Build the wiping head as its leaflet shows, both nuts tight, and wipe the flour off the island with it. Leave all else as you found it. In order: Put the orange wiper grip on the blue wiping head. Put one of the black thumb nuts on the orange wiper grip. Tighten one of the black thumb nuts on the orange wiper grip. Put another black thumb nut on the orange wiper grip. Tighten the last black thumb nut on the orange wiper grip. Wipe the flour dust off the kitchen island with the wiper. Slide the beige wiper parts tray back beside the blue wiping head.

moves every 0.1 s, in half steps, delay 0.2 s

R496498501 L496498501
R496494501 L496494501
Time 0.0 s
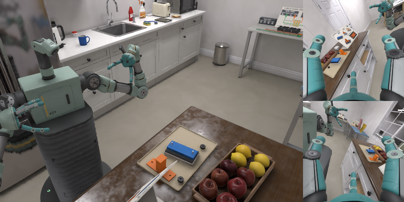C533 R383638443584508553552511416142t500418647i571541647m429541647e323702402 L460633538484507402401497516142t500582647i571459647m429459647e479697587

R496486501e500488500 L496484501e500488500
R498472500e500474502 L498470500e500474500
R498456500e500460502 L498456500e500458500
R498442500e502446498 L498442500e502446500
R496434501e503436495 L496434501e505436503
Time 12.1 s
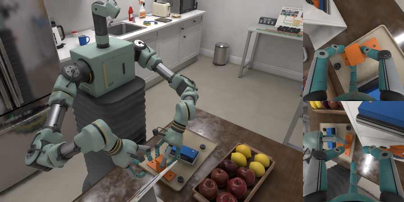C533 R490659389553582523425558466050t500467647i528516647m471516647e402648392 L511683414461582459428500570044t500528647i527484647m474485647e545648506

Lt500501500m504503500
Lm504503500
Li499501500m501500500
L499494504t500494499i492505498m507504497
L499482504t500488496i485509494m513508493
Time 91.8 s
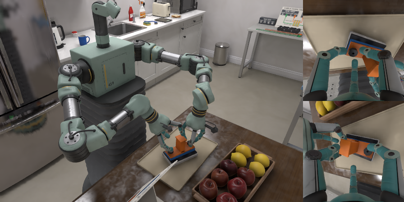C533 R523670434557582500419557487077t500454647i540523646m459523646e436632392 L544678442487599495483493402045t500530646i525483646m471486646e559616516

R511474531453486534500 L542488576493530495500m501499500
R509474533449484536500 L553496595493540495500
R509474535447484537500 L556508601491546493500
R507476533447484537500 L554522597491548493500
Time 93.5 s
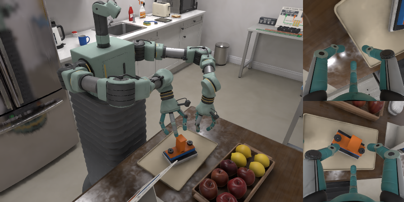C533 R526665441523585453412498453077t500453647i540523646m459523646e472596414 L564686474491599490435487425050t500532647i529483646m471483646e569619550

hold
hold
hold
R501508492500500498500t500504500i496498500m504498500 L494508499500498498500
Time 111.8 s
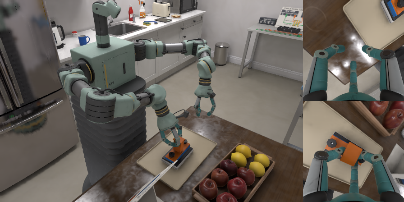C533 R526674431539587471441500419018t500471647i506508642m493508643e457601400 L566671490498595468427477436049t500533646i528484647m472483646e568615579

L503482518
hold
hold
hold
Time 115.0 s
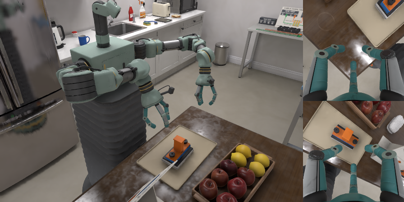C533 R510648436539587471441500419064t500460647i535520647m465520647e444582399 L569664498499590457422473443049t500533646i528483647m472483646e563614593

hold
hold
hold
hold
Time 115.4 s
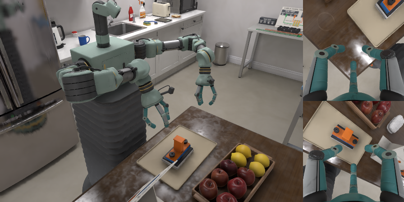C533 R510647436539587471441500419064t500460647i535520647m465520647e444582399 L569664498499590457422473443049t500533646i528483647m472483646e563614593

hold
hold
hold
hold
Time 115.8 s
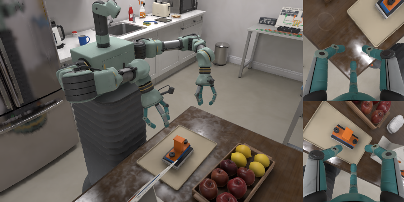C533 R510647436539587471441500419064t500460647i535520647m465520647e444582399 L569664498499590457422473443049t500533646i528483647m472483646e563614593

done
